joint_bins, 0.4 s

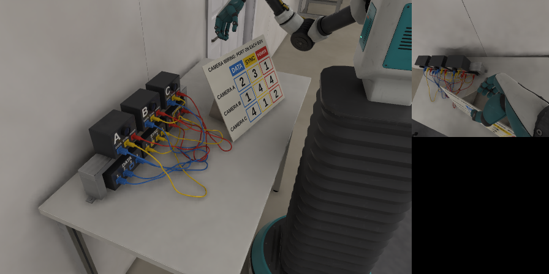R joints 38 34 103 71 -110 63, 512 -252 323, -28 76 -59, 82 -12 -55, 43, tips 15 18 124, 21 76 125, 4 76 125, -13 77 122, -27 79 110. Torso joints 452. Base. Camera 285 891 722, 21 -76 -62, -96 -27 1

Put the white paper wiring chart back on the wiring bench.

128 128 128 128 128 128 179 128 122 128 128 134 128 128 134 128 128 134 128 128 133 127 128 128 128 128
